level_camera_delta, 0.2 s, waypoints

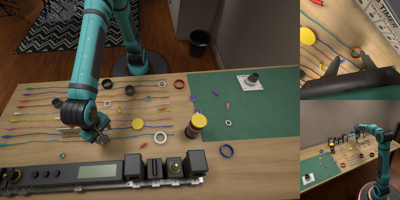R -234 608 198, 1 100 1, -52 1 -85, 62. Base. Camera 1432, -4 85 52, 100 5 0

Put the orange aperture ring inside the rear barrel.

R478517490499503500500 B500500500
